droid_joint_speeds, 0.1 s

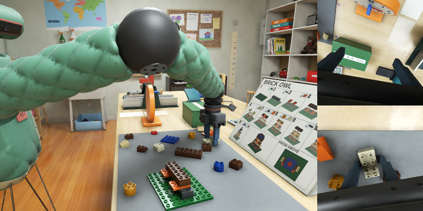R joints 112 31 -122 90 -70 71 42, 863 -149 26, 0 0 -100, 14 -99 0, 45. L joints 117 43 -99 89 -71 100 -134, 824 253 294, 0 0 -100, 0 100 0, 110. Torso joints 456. Camera 446 -894 358, 25 94 -22, 97 -26 -1

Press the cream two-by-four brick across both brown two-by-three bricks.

[0.00, 0.00, 0.00, 0.00, 0.00, 0.00, 0.00, 0.95, 0.00, 0.00, 0.00, 0.00, 0.00, 0.00, 0.00, 0.00, 0.000]
